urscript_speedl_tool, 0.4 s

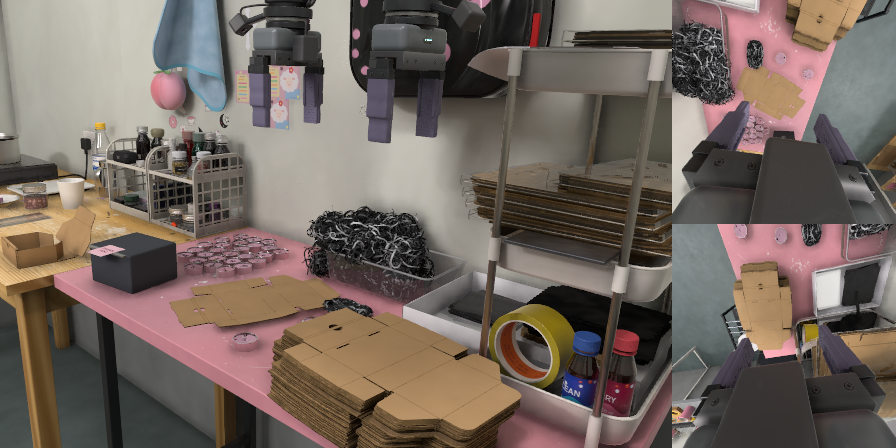R 89 73 721, 0 100 0, 65 0 76, 94. L -70 73 859, 1 100 0, -66 0 -76, 94. Base. Camera 415, 1 27 96, 100 -3 0

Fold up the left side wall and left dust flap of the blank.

speedl(in_tool([0.000, 0.000, 0.000, 0.00, 0.00, 0.00]), a=5) # right
rq_move(0) # right
speedl(in_tool([0.000, 0.000, 0.000, 0.00, 0.00, 0.00]), a=5) # left
rq_move(0) # left
set_base([0.012, 0.190, 0.004])
